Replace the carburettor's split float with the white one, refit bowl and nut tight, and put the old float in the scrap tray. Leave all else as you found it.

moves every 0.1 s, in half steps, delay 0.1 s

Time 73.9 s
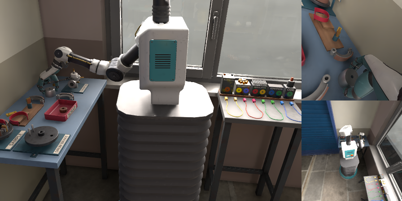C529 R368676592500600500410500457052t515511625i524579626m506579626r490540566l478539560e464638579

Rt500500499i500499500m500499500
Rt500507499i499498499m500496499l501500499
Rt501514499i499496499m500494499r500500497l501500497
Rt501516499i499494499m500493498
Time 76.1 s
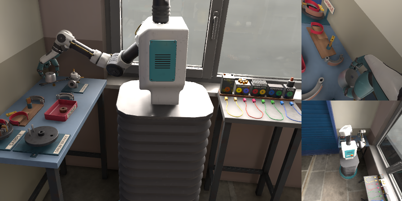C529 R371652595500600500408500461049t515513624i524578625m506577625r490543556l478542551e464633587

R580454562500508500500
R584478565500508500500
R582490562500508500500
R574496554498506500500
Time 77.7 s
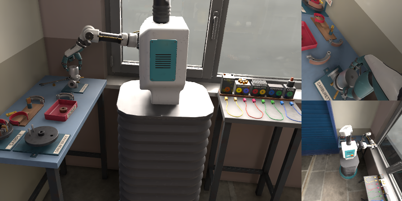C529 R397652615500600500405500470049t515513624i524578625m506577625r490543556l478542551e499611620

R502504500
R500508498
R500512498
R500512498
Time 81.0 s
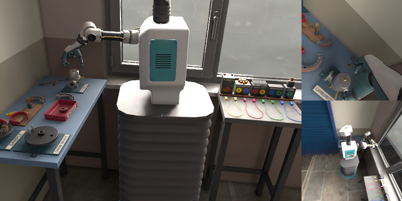C529 R397647616500600500400500495068t515498625i520598626m505564614r490540566l479539560e501606622

Ri496505498m501488472
hold
Rm500499494
Rm500500496
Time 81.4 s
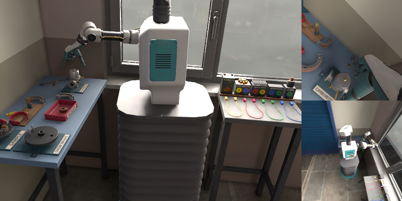C529 R397647616500600500400500495070t515488623i515602625m506544577r490540566l479539560e501606622

hold
R494496500500502500500t500513501i500493500
R476496505t500516501i500489500
R450498512500502500500t500515501i500489500
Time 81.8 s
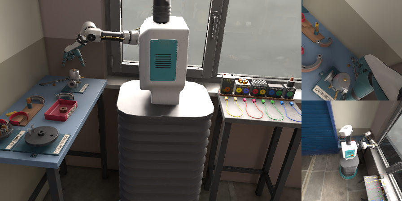C529 R396647616500600500400500496060t515495624i515597626m506544575r490540566l479539560e501607621

R424498514500502500500t500512500i500489500
R406500517500504500500t500514500i500488500
R396510517t500513500i500488500
R397524519502504500500t500511500i500489500
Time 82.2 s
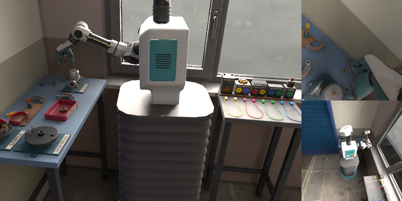C529 R382647619500600499400500498035t515512624i515581626m506544575r490540566l479539560e483625607

R406546517502504500500t500509500i500488500
R420566516t500508500i500493500
R452586511502504500500t500504500i500494500
R480594507504506502500t500503500
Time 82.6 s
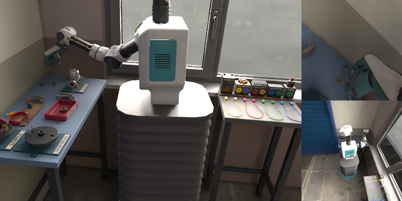C529 R364659622501600499400501500017t515524624i515570626m506544575r490540566l479539560e458625589

R500582502i500497499
R504558500t501507498i501492498m500500498r500500499l500501499
R504530500t500502499i500497499m500500499r499500500l500501500
Rt500506499i500494499m500500498r500500499l500500499
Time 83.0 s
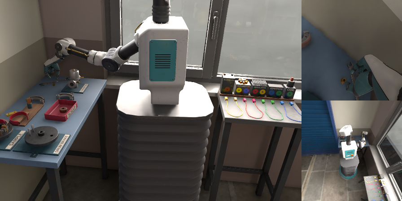C529 R363671623500600500400500502010t515528624i516564624m506544573r490540565l478539559e458627587

Rt501509498i501491498m500500497r500500497l501500497
Rt501511497i501489497m500500497
Rt500495502i499507502m500500502r500500502l500500501
Rt499491503m500500502r500500502l500500502
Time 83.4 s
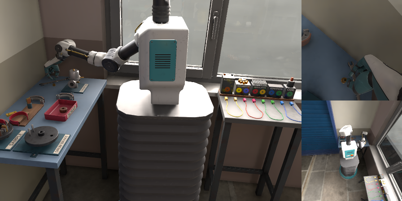C529 R363672623500600500400500502000t516537621i517554622m506544570r490540563l479539557e458628587

Rm500500502r500500502
R504494498m500500502r500500501l500500501
hold
Rm500500501
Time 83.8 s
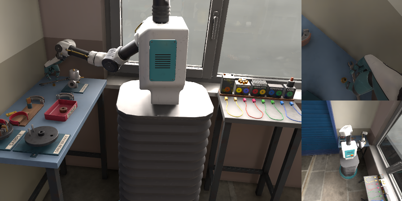C529 R363672623500600500400500502012t515528625i515566626m506544574r490540566l478539559e458628587

hold
hold
R502508500
R502520500
R502532498500498500500
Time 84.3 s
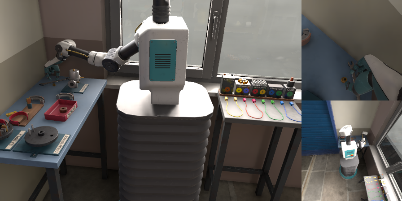C529 R364673623500600500400500502013t515527625i515566626m506544574r490540566l478539559e458628587

R502534498
R502528498
R504520498t500507500i500494500
R504508498500498500500
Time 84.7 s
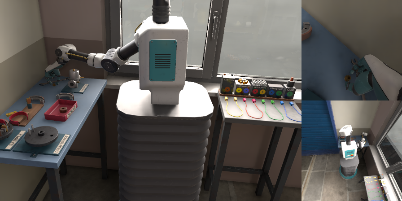C529 R363680623500600500400500501013t515527625i515566626m506544574r490540566l478539559e457628585

Rt500506500i501493500
R502498498t500506500i501493500
R502498498500502500500t500506500i501493500
Rt500504498i500495498
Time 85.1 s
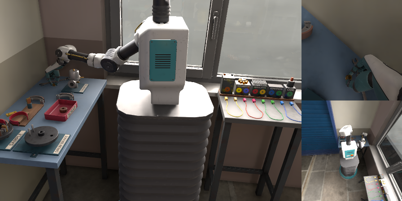C529 R363681623500600500400500500003t515534625i516560627m506544574r490540566l478539559e457627585

Rt501510496i501491496m500500498r500500498l501500498
Rt502515494i503486494m500500497r500500497
R504498498t502515495i503485495m500500497r500500497l501501497
Rm500500497r500500497
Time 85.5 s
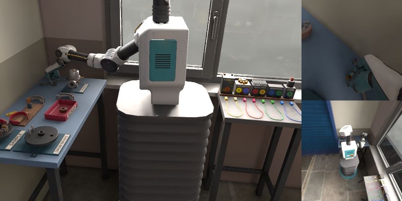C529 R363681623500600500400500501001t515535624i516559626m506544572r490540564l479539558e457628585

R504486496m500500497r500500497l501500498
R504464496i501485494m500500497r500500497l500500498
R502436498500492500500m500500497r500500497l500500498
R502414500500478500500
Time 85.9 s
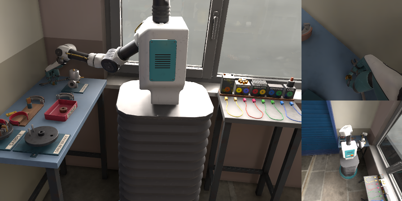C529 R364678623500600500400500501001t515535624i516558626m506544569r490540560l479540555e458628586

R504404498500466500500m500500497r500501497l500501498
R510402496500460500500
R522408493500458500500m500500497l500501498
R536416491500458500500
